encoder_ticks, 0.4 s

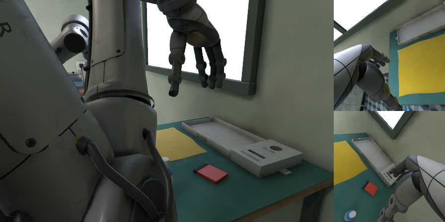R joints 15 13 -26 140 0 -115 32, 483 -180 252, 0 0 -100, 100 0 0, 104, tips 9 -10 133, 25 112 135, 7 113 135, -11 113 131. L joints 13 16 -29 124 -1 -96 36, 537 166 168, 0 0 -100, -100 0 0, 104, tips 9 10 133, 25 -112 135, 6 -113 135, -11 -113 131. Torso joints 855. Base. Camera 142 -437 320, 70 66 -28, 69 -72 0
2218,2200,1757,3642,2043,739,2415,104,9,-10,133,25,112,135,7,113,135,-11,113,131,2190,2228,1715,3463,2035,954,2457,104,9,10,133,25,-112,135,6,-113,135,-11,-113,131,855,0,0,2048

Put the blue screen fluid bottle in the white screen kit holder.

2218,2201,1758,3643,2044,739,2415,104,9,-10,133,25,112,135,7,113,135,-11,113,131,2190,2227,1715,3464,2034,954,2457,104,9,10,133,25,-112,135,6,-113,135,-11,-113,131,855,55,98,1936
